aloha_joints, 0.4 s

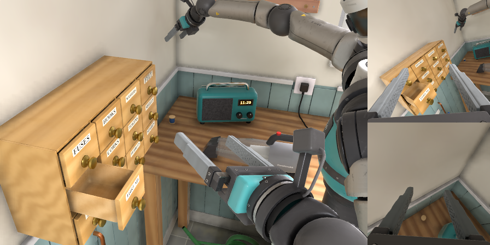R joints 100 39 -110 35 -99 44 33, 680 -477 394, 68 -35 -64, -47 -88 -1, 60. L joints -25 35 81 136 127 -76 135, 244 292 505, 77 -63 -7, -62 -72 -31, 80. Torso joints 461. Camera 110 672 782, 36 -78 -52, -91 -42 1
[-0.439, 0.608, 1.419, 2.380, 2.212, -1.323, 2.356, 1.00, 1.753, 0.689, -1.914, 0.619, -1.727, 0.765, 0.579, 0.76, 0.461]

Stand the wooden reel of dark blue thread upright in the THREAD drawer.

[-0.439, 0.615, 1.421, 2.379, 2.214, -1.320, 2.361, 1.00, 1.761, 0.685, -1.932, 0.617, -1.713, 0.763, 0.580, 0.76, 0.451]
